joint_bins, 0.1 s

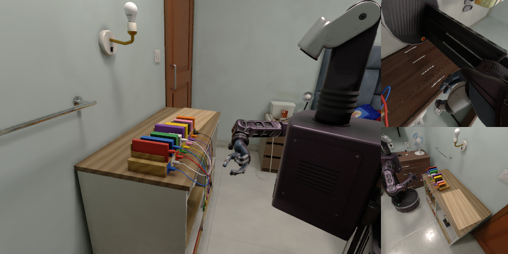R joints 40 66 -51 128 -48 66 8, 298 -63 845, 19 96 -22, -93 10 -36, 21, tips 12 22 104, 20 56 105, 5 56 105, -8 33 55, -17 32 50. Torso joints 509. Base. Camera 27 493 1214, 59 -73 -34, -77 -64 3

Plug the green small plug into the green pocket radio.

108 131 130 121 125 117 88 68 128 128 128 128 128 128 128 128 128 128 128 128 128 128 128 128 128 128 128
